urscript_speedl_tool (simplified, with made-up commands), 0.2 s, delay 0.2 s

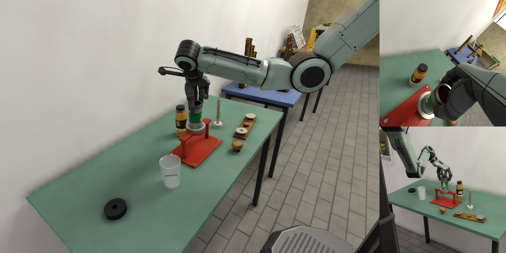R 9 369 764, -1 100 0, 31 0 95, 50, tips 18 21 149, 31 89 150, 8 90 150, -14 51 68. Camera 1401, -2 52 86, 100 3 0

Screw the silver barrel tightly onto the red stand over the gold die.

speedl(in_tool([0.001, 0.003, 0.001, -0.01, -0.01, 0.02]), a=5)
rq_move(179)
set_thumb([-0.001, 0.009, -0.002])
set_index([-0.001, -0.005, 0.001])
set_middle([0.000, 0.000, 0.000])
set_ring([0.000, 0.000, 0.000])
